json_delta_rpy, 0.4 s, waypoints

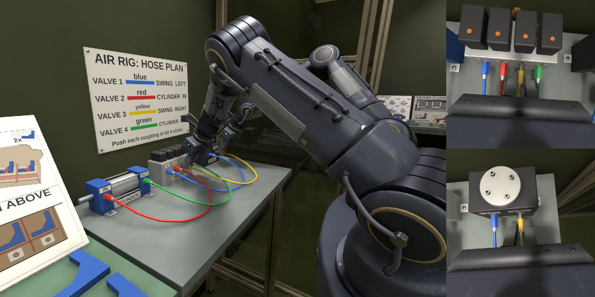R 640 -273 61, 53 0 -85, 0 -100 0, 13. L 642 -49 60, 53 -1 -85, -1 -100 0, 13. Base. Camera 140 531 320, 50 -83 -26, -85 -52 1

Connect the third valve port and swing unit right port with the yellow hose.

{"right": {"position": {"x": 4.7, "y": 0.1, "z": 0.3}, "rotation": {"roll": 0.1, "pitch": -0.3, "yaw": 0.0}, "grip": 0.00}, "left": {"position": {"x": 4.8, "y": 0.2, "z": 0.6}, "rotation": {"roll": -0.1, "pitch": -0.2, "yaw": 0.0}, "grip": 0.00}}
